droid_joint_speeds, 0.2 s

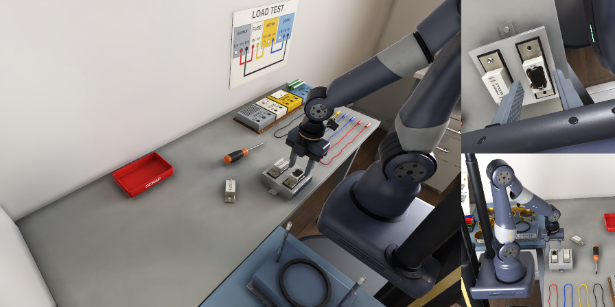R joints -26 10 126 0 44 116, 281 109 86, 0 0 -100, -100 1 0, 44. Torso joints 451. Base. Camera 51 693 637, 50 -57 -65, -72 -69 5

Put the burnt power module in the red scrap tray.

[0.01, 0.12, 0.03, 0.00, -0.15, -0.01, 0.60, 0.000, 0.000, 0.000, 0.00]
